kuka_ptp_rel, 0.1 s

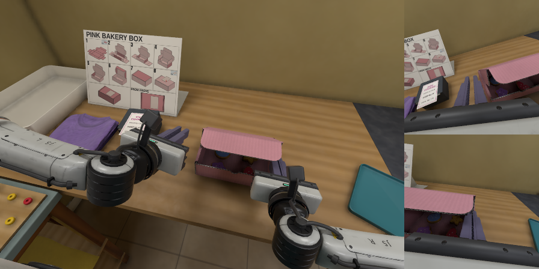R joints 55 35 -96 126 -17 -93 96, 503 -105 950, 93 -1 -37, -2 -100 -2, 2. L joints 79 53 -104 142 5 -83 91, 482 157 1009, 87 -9 -48, -14 -99 -8, 12. Torso joints 405. Base. Head 13 46. Camera 148 19 1374, 67 16 -72, 23 -97 0

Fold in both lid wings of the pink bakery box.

R: GRIP(0.0)
L: PTP_REL {A1 5.10, A2 0.36, A3 1.56, A4 -0.13, A5 11.49, A6 2.95, A7 -8.82}
L: GRIP(17.7)
